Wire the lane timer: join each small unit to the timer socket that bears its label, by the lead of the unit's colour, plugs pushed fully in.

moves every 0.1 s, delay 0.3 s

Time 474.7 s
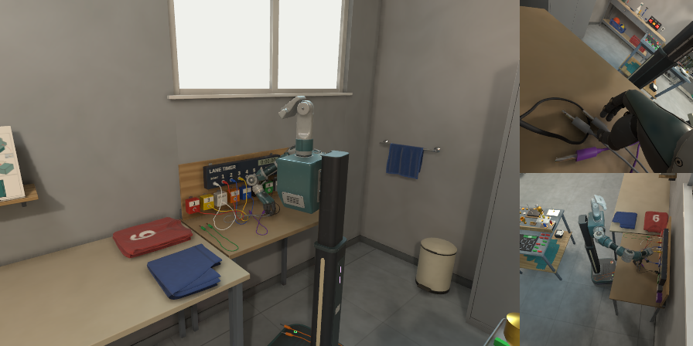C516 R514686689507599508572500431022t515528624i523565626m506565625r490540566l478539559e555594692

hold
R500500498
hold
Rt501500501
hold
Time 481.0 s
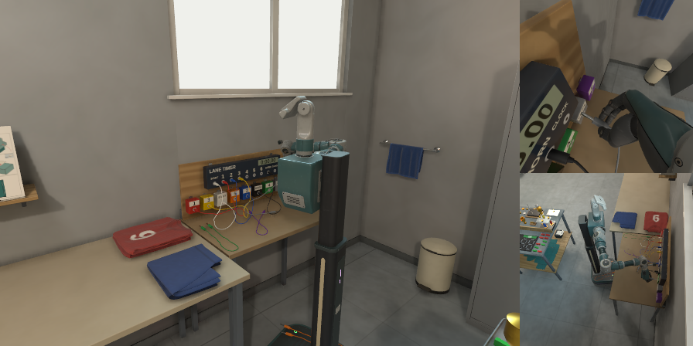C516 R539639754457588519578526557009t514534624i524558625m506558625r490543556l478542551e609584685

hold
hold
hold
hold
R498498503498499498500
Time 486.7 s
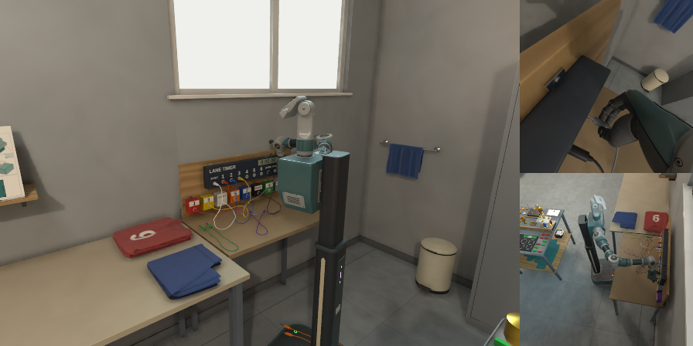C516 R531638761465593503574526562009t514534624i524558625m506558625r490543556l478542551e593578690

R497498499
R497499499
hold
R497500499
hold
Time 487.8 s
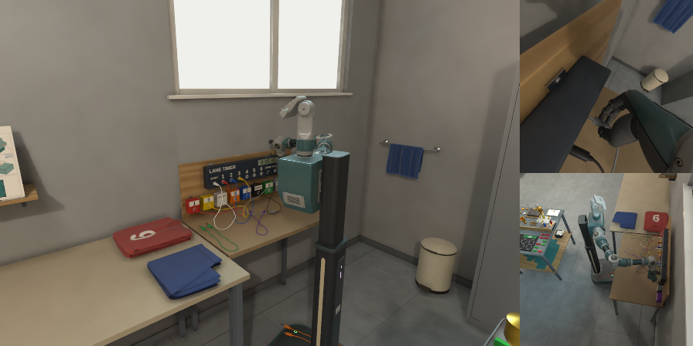C516 R531638761465593503574526562009t514534624i524558625m506558625r490543556l478542551e593578690

R506501490505513503500t500498500i500502500m500502500
R506500490506513503500t500497500i500504500m500503500
R505499491505511503500i500503500
R504499492504510502500
R504499493504510502500t501500500i500501500m500501500r500499502l500499501
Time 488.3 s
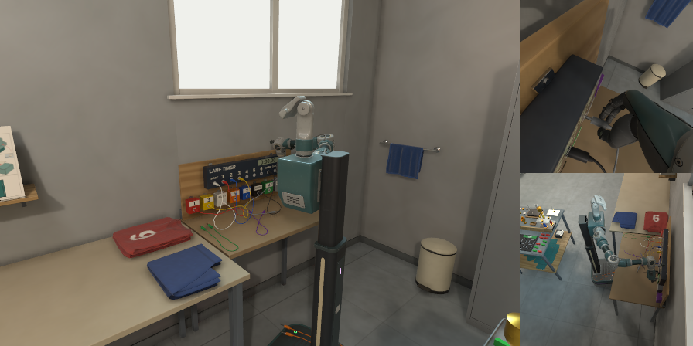C516 R533639759463592513581525553015t514530624i524561625m506561625r490543556l478542551e597580689

R504500492505512503500i500501500r500498506l501498505
R503500492505513503500r500499504l500499503
R502500494504509502500m500501500r500497504l501498504
R500499497r500498504l501498503
hold
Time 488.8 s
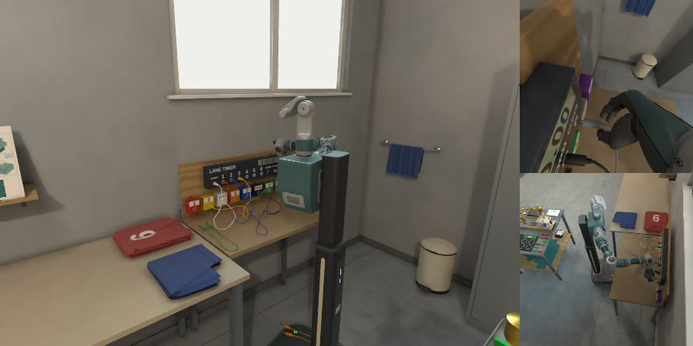C516 R535639756463589528589526538020t515529624i524564625m506563625r490541559l478540554e599581688

Rl500500502
Rr500500502
Rl500501501
Rr500501501l500500501
Rr500501501
hold
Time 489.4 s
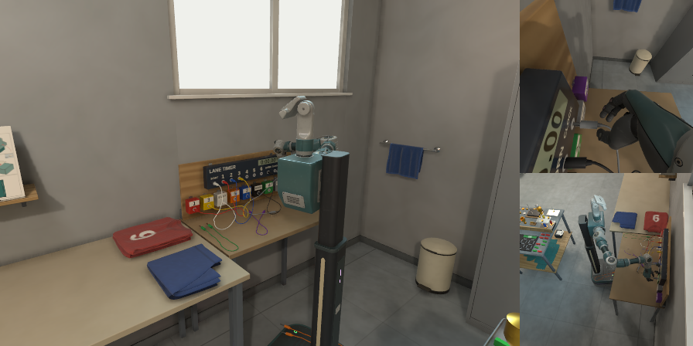C516 R535639756463587532591526534020t515529624i524564625m506564625r490540565l478539559e600581688

hold
R499498498499500500500t500505500i500495500m501495500
R499498499
Rt500505500i500495500m500495500
Rt500505500i500494500m500495500
Rt500505500i500495500m500495500
Rt500505500i500494500m500495500
R500499499t500500499i500494500m500495500
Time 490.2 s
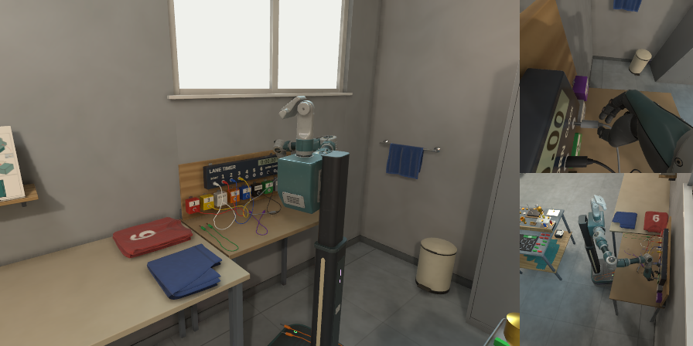C516 R535639756463588531591526533010t515534625i524559626m506559625r490540566l478539559e599581688

R499499500i500494500m500494500
R498499501i500499499m500494499
R496499502t500501500m500494499
R494499503t501509498i499495499m499497498
R493499505m499497498r500500498l501501499
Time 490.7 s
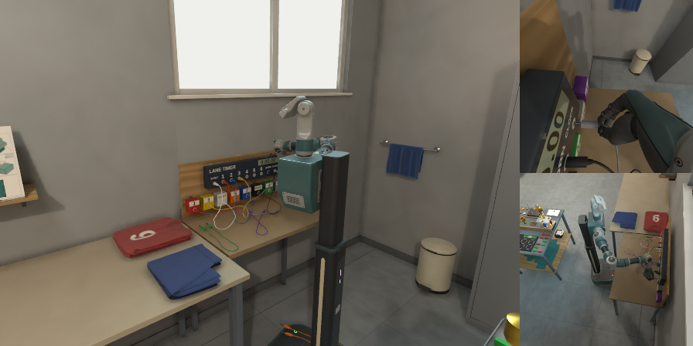C516 R535638756463588531591526533003t515534624i524551626m507552626r490540566l478539559e598581689

R492499506l501501498
R490499507t502508498i498494498r500500498
R488499508r500501498
R488499509
R487499509
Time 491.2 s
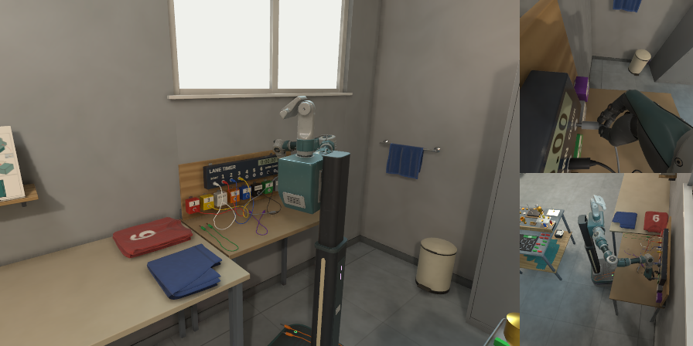C516 R534638758464588530591526532001t513535624i524551626m506551625r490540564l479539558e596580689

R490500507
hold
hold
R496499501
R500499498t503503499i499498499m500502500r500500501
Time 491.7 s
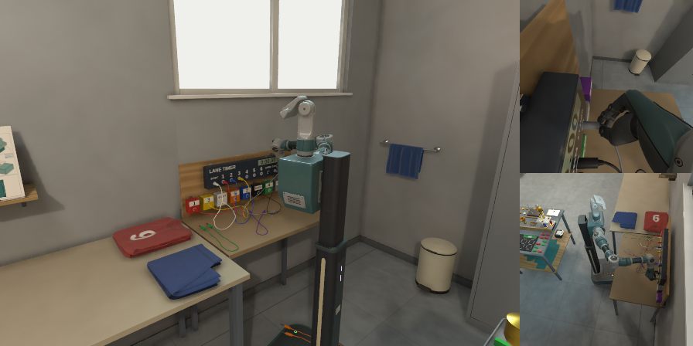C516 R532638760464588531591526532001t513536624i524552626m506551625r490541563l479540557e593579690

R501499498t502496500i501509501m500511501r500500502l500500501
R499498498t502490500i500513499m500516500l500500502
R499497498t501489500i501515500m500515500r500500502
R502496497i499511499
R505492495t500497500m500503500r500499501
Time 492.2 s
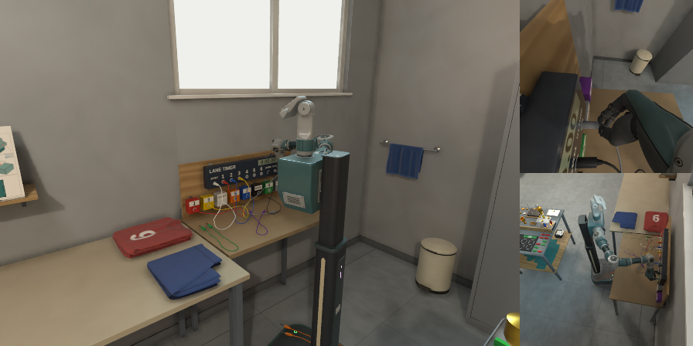C516 R532638760463588531591526533007t514534624i524556627m506557625r490541564l479540558e594580690

R506489494i499501499
R506485494
R506484492500501500500e507495497
R507486488499505498500
R510489483498510497500
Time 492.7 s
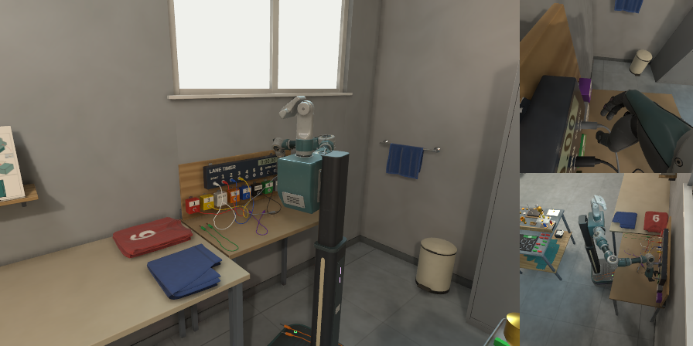C516 R534635758463588531591526533029t515525624i524568625m506569625r490540566l479540559e598580689

R510492474497514496500
R510494466496517495500
R505499462496518495500
R498504461496518496500
R491511462496517496500
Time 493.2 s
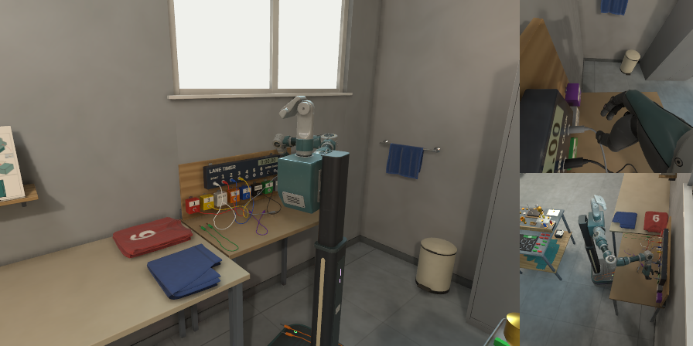C516 R539629750472590533596523518028t515525624i524568625m506568625r490540566l479540559e599578688

R487515464496517496500
R483517467495518497500
R482518469495518497500e471497506
R480519471495518497500
R480520472495518498500
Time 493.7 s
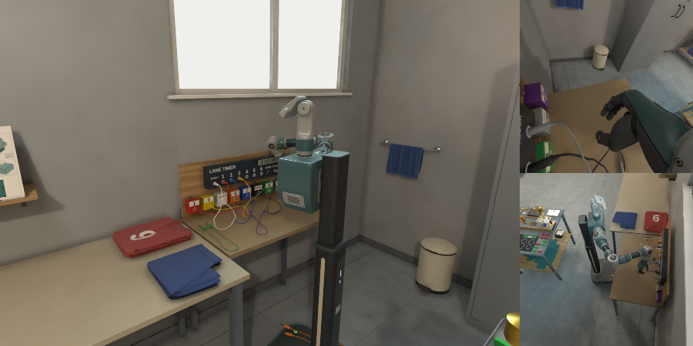C516 R537634731489594533598517486028t515525624i524568625m506568625r490540566l479540559e590577690

R479520473494518499500
R479521474494517499500
R478521475495517499500
R478521475495518500500
R479521475495518500500
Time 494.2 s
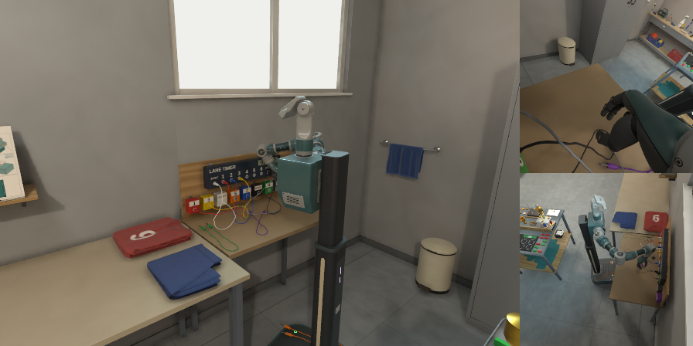C516 R527644717502597525588510454028t515525624i524568625m506568625r490540566l479540559e575578693

R480521475495517500500
R480521474495517501500
R481520474495517502500e484511500
R486517478495515501500
R490512482496512501500
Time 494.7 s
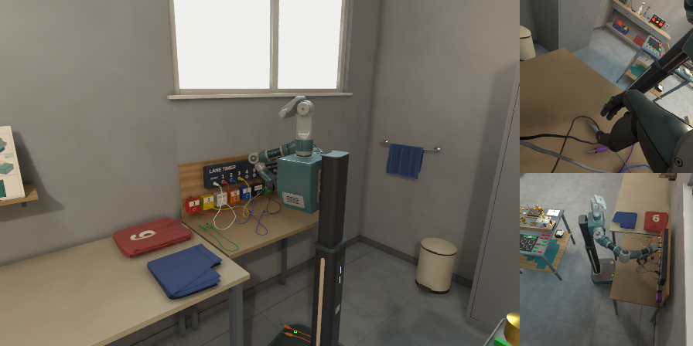C516 R516656704510598515569504428028t515525624i524568625m506568625r490540566l479540559e564585693

R495506489498507501500
hold
hold
hold
hold
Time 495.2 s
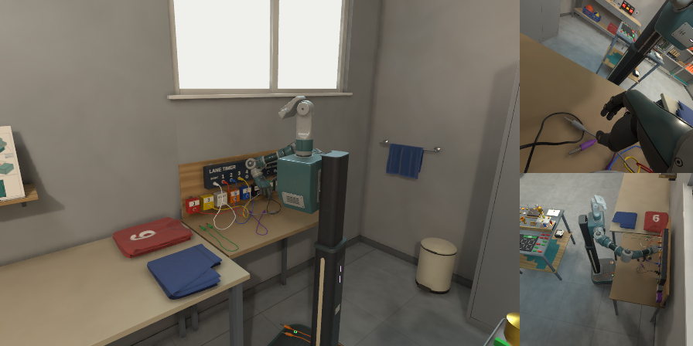C516 R510663695511599506553499415028t515525624i524568625m506568625r490540566l479540559e561587693

hold
R501500499
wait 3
R507509501500501500500i500501500
R513519503500502500500
R516527505500503500500
R515529504501503500500
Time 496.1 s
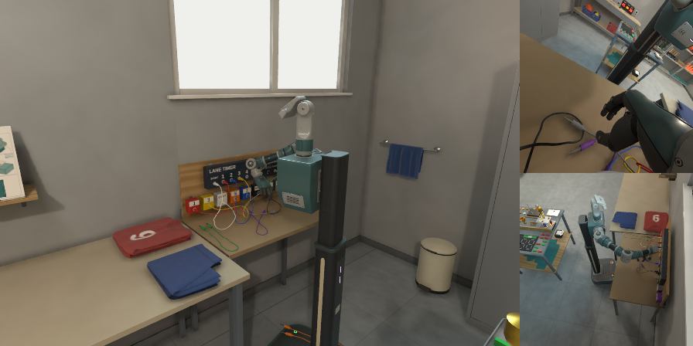C516 R511664696510599506553500415029t515525624i524568625m506568625r490540566l479540559e562588693

R512531503501502500500
R509530502500502500500
R505527500500502501500
R503524499501502501500
R501517499
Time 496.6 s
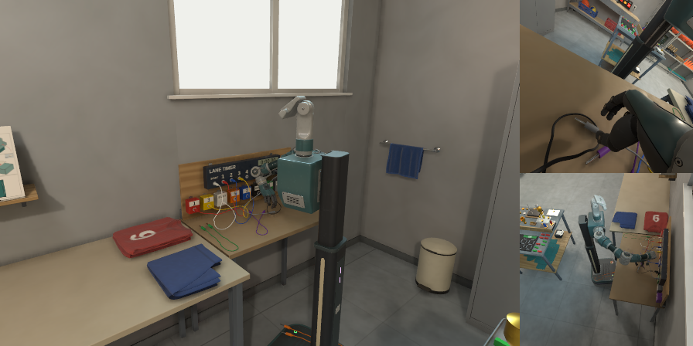C516 R518680698511599505549499413029t515525624i524569625m506568625r490540566l479540559e564595693

R501511499500501500500
R500505499
Rm500501500
Rm500501501
hold
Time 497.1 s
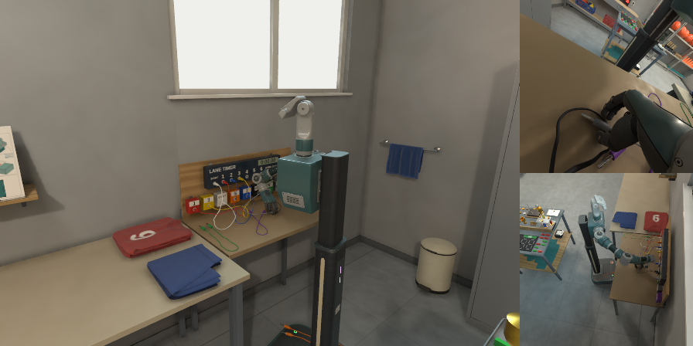C516 R519688699510599505547500412029t515525624i524569625m506568625r490540566l479540559e563599693

hold
R500501500500495499500t500504500i500496500m500496501
R500501501499491499500
R501501501499490499500t500504500
R501502501499492499500t500504500i500496500m500495500
R501502500499495499500t500504500i500496500m500495500
Ri500496500m500495500
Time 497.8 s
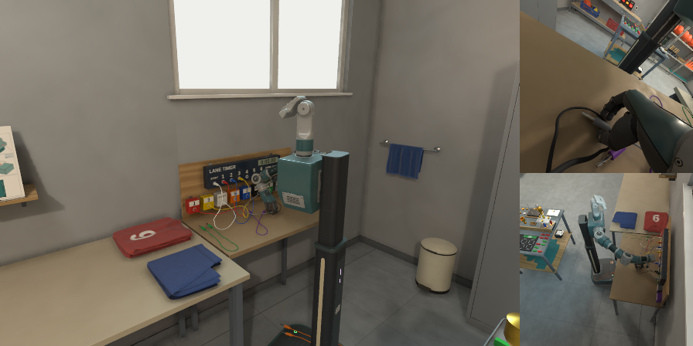C516 R518687699511599505554498416022t515528624i524566625m506565625r490540566l479540559e561599692

Rt500504500i500496500m500495500
Rt500505500i500496500m500495500
Ri500496500m500495500
Rt499500500i500501500m500495500
Rt500507498i500497499m500497499
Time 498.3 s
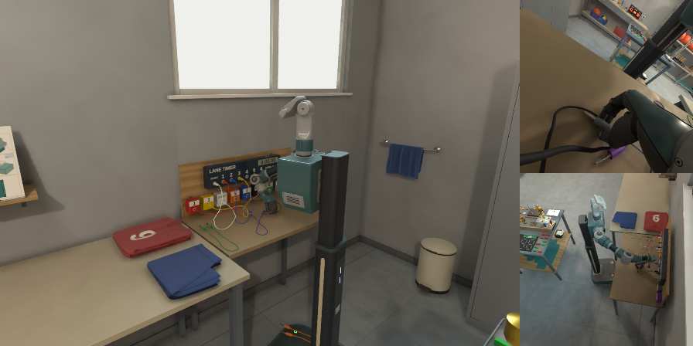C516 R518687700511599505558497419014t516531625i524561625m506559625r490540566l479540559e560599692

Rt501515495i499493498m500494497r500500498l500500498
Rt502523492i498489496m499491495r500500497
Rt502523492m499490495l501500497
R501502498i498489496r500500497
Rt502523492r500500497l501501498
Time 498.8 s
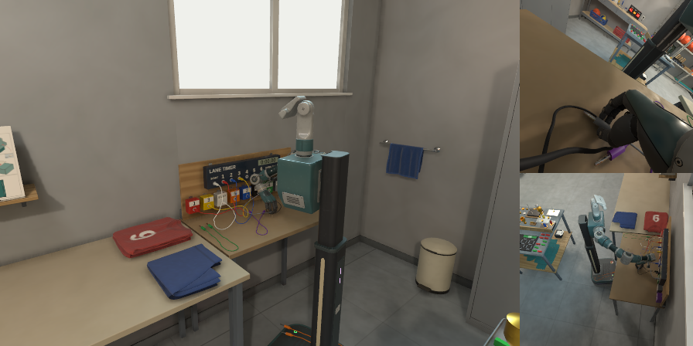C516 R518687699511599504558497419011t516532624i524559625m507557625r490540565l479540558e560599692

Rl500500498
Rr500500497l500500498
hold
Rr500501497l500501498
hold
R501501498
R501498499t502522492r499501498l500501498
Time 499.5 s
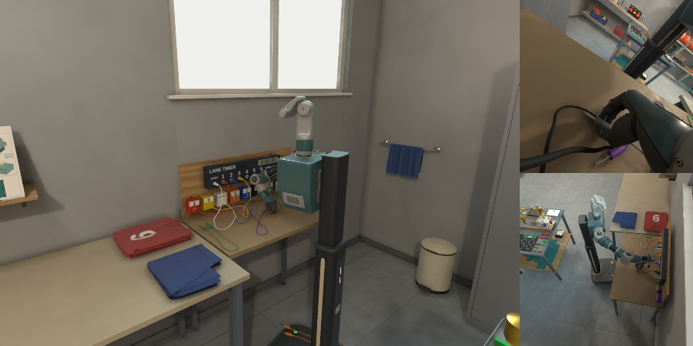C516 R518687699511599505558497419009t516533624i524559625m506557625r491540558l479540553e560599692

R500493499501499500500
R501486498503497501500
R503478497505495502500r500502499e512482502
R509467498507493503500e522476503
R515459501509491504500
R525459505509489504500
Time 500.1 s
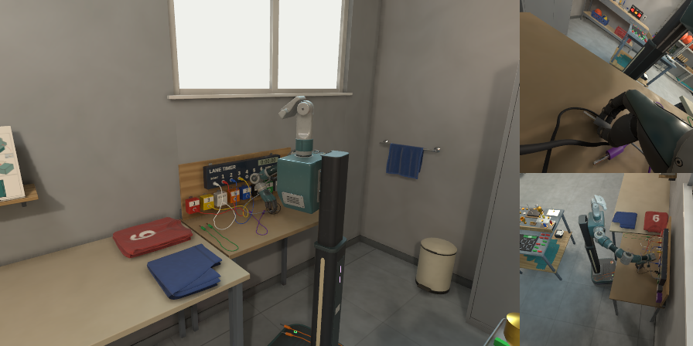C516 R519684700510599507561500420009t515533624i524559625m506557625r490541556l478542551e563595693

R533463509509489504500
R539472514509490505500
R541480519509490505500
R542487524509490505500
R541492528508490506500
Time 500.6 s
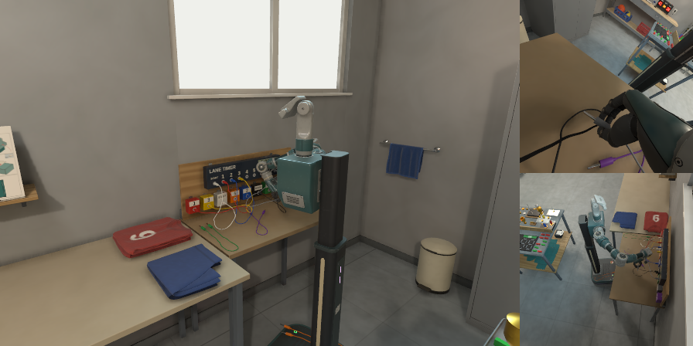C516 R532664704498597525574518435009t515533624i524559625m506557625r490543556l478542551e585585692

R539497531508490506500
R537500534508490507500
R533503537508490507500
R530506540508490507500
R525509543508490508500
